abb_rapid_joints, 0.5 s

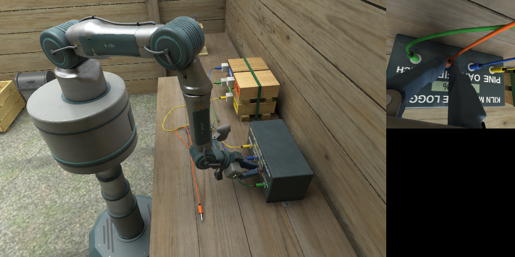R joints 43 76 101 -43 -53 12, 574 -325 62, 82 -2 -57, 12 98 14, 11. Torso joints 410. Camera 191 -873 810, 20 74 -65, 95 -30 -4
MoveAbsJ [43.3,76.0,100.8,-43.3,-53.3,12.1], vmax, fine, tool0;
g_MoveTo 10.6;
Set_torso [409.6];

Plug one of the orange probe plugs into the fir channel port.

MoveAbsJ [43.3,76.3,100.7,-43.1,-54.0,11.9], vmax, fine, tool0;
g_MoveTo 21.7;
